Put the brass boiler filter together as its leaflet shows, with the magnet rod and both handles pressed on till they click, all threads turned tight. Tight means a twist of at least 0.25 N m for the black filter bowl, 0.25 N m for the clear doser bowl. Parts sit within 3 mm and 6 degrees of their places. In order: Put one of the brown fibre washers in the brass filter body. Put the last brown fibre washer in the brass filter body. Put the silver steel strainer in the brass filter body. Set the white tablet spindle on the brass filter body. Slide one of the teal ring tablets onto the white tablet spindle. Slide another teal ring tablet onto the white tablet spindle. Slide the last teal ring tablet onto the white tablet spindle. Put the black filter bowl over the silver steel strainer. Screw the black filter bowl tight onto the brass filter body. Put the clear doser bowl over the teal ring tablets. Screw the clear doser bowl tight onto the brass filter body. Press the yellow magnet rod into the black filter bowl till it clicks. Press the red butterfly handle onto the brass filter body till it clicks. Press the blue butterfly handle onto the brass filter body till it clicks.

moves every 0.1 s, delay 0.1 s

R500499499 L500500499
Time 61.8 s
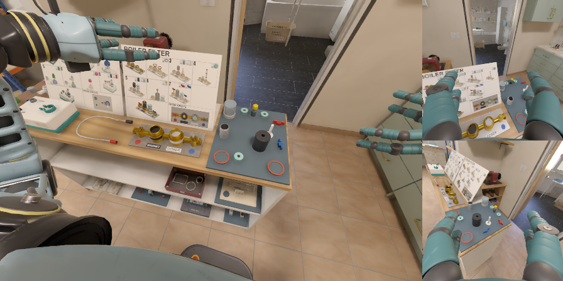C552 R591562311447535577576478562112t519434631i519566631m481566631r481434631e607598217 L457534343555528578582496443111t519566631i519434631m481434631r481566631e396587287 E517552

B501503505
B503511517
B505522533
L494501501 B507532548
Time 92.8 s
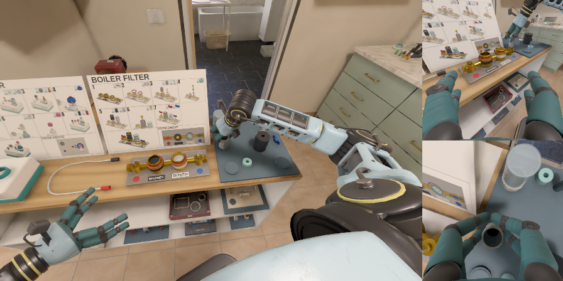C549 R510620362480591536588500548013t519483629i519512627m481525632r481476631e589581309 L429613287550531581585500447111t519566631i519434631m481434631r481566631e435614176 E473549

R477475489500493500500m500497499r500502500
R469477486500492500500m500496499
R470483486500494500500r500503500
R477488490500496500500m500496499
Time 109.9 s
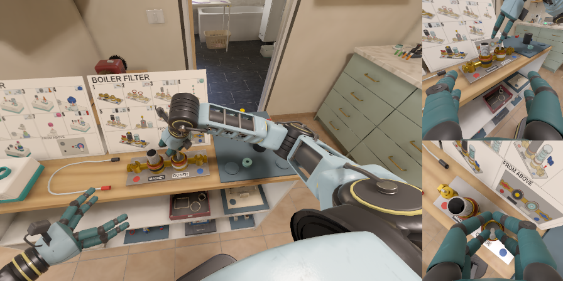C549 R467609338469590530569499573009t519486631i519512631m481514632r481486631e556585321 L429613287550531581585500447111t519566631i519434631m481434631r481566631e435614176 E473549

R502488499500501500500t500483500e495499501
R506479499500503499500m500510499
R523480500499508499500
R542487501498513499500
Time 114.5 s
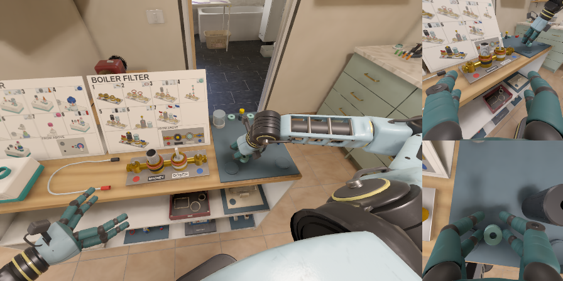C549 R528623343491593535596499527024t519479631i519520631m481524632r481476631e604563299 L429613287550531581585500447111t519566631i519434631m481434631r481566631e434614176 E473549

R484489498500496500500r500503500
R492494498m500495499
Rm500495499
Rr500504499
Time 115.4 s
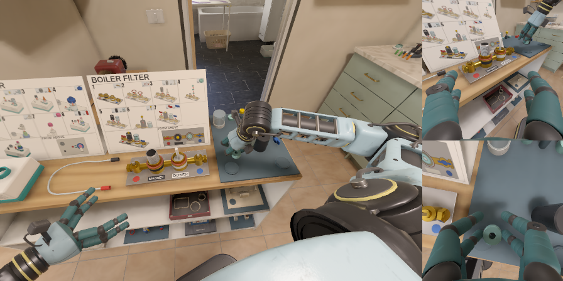C549 R521619344489593534594499533027t519478631i519522631m481523631r481476632e600570303 L429613287550531581585500447111t519566631i519434631m481434631r481566631e435614176 E473549

R474484492500494500500m500494498r500506498
R459477489500490500500r500507498
R449473487500488500500
R443473489500487500500
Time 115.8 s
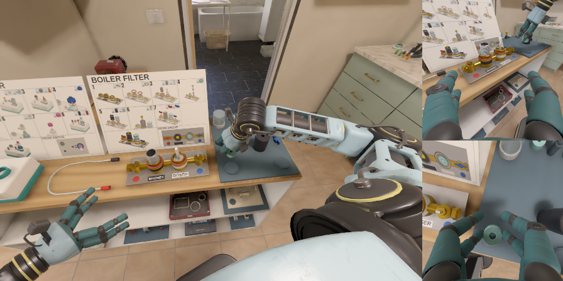C549 R513615342486593533592500539027t519478631i519522631m481523631r481477631e594575307 L429613287550531581585500447111t519566631i519434631m481434631r481566631e434614176 E473549

R439473492500487500500m500493499
R438475495500486500500
R437477496500486501500r500507499e440496525
R438480496501485501500r500508499
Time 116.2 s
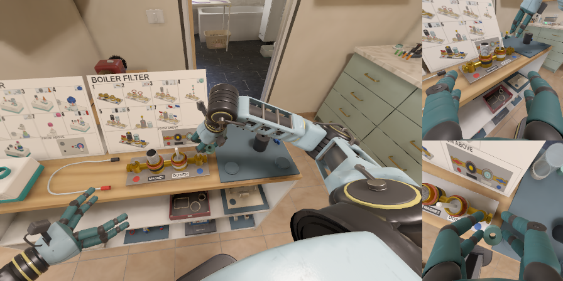C549 R490605339481594530584499555027t519478631i519522631m481523631r481477631e568583319 L429613287550531581585500447111t519566631i519434631m481434631r481566631e435614176 E473549

R441483497501485501500m500492498
R451490497501486501500r500508498
R462497498501488502500
R478504498501491502500m500491498
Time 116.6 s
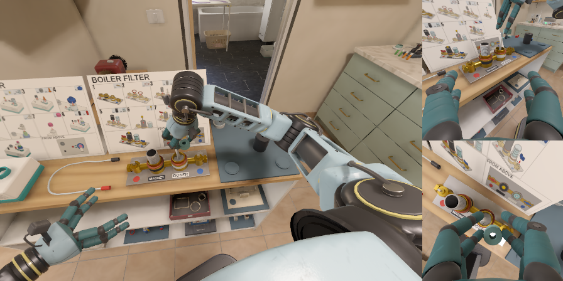C549 R472600338477594527574499567027t519478631i519522631m481523631r481477632e554580323 L429613287550531581585500447111t519566631i519434631m481434631r481566631e435614176 E473549

R490507499
R498506499r500509498
R501504500500499501500r500509497
hold
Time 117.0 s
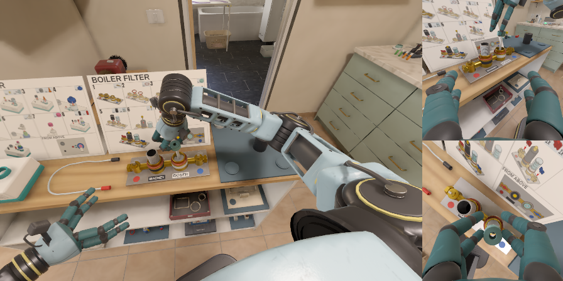C549 R466602338474593526569499573027t519478631i519522631m481523631r481477632e551580323 L429613287550531581585500447111t519566631i519434631m481434631r481566631e435614176 E473549

Rm500490497
hold
hold
R501502499499500499500m500490497
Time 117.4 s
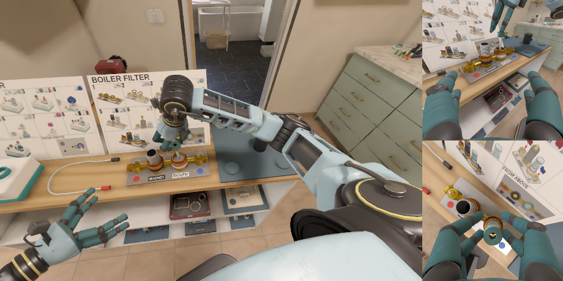C549 R466602338473593525568500573027t519478631i519522631m481523631r481477631e551580323 L429613287550531581585500447111t519566631i519434631m481434631r481566631e435614176 E473549

R501505500r500510497
R500512500499500499500m500490497
R500518500
R501526499m500489497
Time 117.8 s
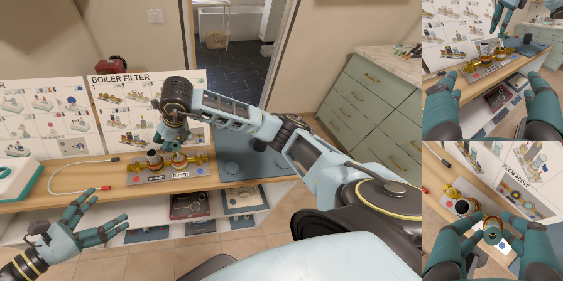C549 R466605338474594524568500573027t519478631i519522631m481523631r481477631e551582323 L429613287550531581585500447111t519566631i519434631m481434631r481566631e435614176 E473549

R501530499
R501527499
R501521499r500511497
R501512499
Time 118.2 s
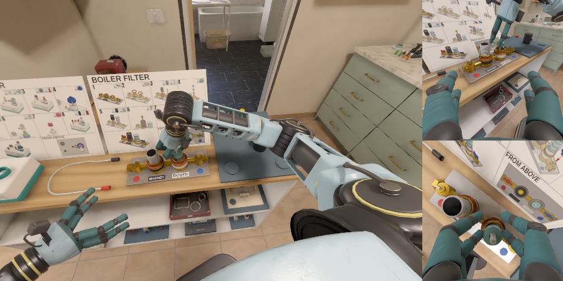C549 R466614338475594524568500573027t519478631i519522631m481523631r481477631e553585321 L429613287550531581585500447111t519566631i519434631m481434631r481566631e435614176 E473549

hold
hold
Rm500488497
hold
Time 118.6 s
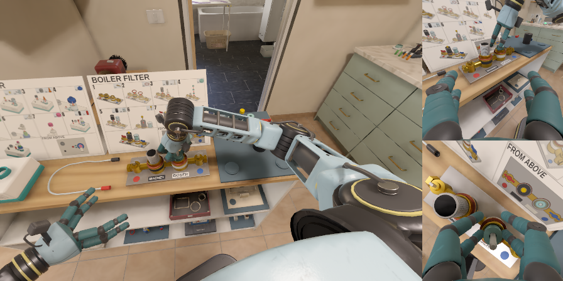C549 R466617338475594524568500573027t519478631i519522631m481523631r481477631e554585321 L429613287550531581585500447111t519566631i519434631m481434631r481566631e435614176 E473549

Rt500494500i500507500m500495498r500505498
R501499500t500486500i500514500m500504499r500496499
Rm500506499r500494499
R501498500m500508499r500493499
R500496499m500509500r500492500
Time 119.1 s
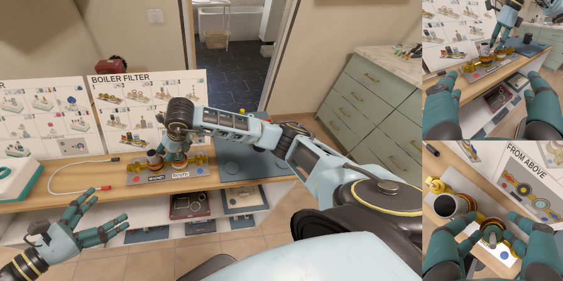C549 R466616338475594524568500573053t519465631i519534631m481528630r481472630e554585321 L429613287550531581585500447111t519566631i519434631m481434631r481566631e435614176 E473549

R500486499m500507501r500493501
R501476499m500505501
R501469499499502500500
R502468500499505499500e490491505
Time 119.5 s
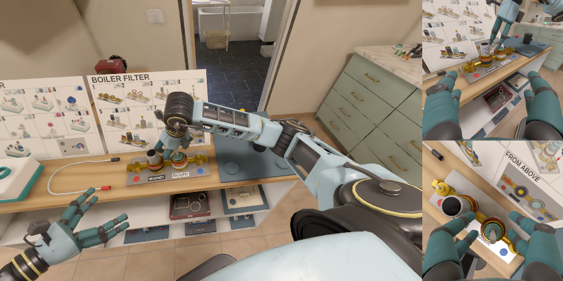C549 R466611338474594524568500573055t519464631i519535631m481534631r481466631e553584322 L429613287550531581585500447111t519566631i519434631m481434631r481566631e435614176 E473549

R507474504497511498500r500499500
R513481509496516498500e497488505
R521488515495520498500e507482507
R527492519496522497500e516477508
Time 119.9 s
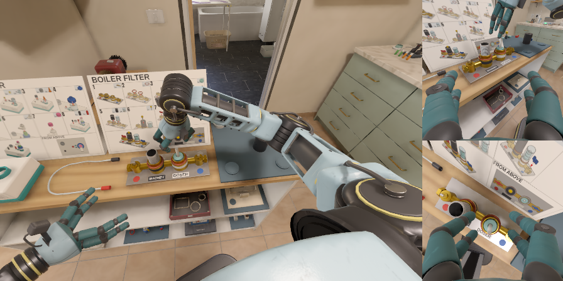C549 R469603340479595524578501563055t519464631i519535631m481535631r481465631e551580323 L429613287550531581585500447111t519566631i519434631m481434631r481566631e435614176 E473549

R533495522496523497500e519480506
R536497524497523497500e523484503
R539500526497523497500e525486501
R540502527498523497500e525489499
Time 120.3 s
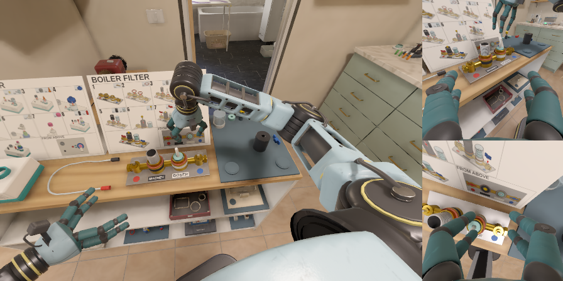C549 R482601349490597524593501536055t519464631i519535631m481535631r481465631e559572325 L429613287550531581585500447111t519566631i519434631m481434631r481566631e435614176 E473549

R542503528499523497500
R542504529499523497500
R543504530500523497500
R543504531500523497500
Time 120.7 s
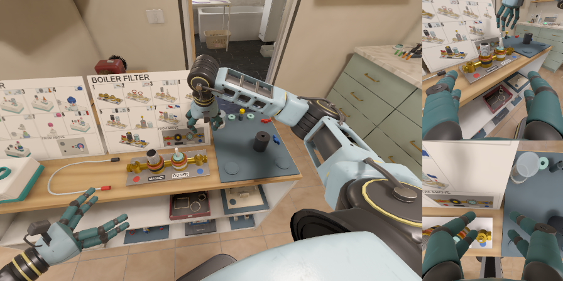C549 R497603360500597523600498509055t519464631i519535631m481535631r481465631e567570324 L429613287550531581585500447111t519566631i519434631m481434631r481566631e435614176 E473549

R543504531501523497500
R543505532501523497500
R542505532502523497500
R541505533502523496500
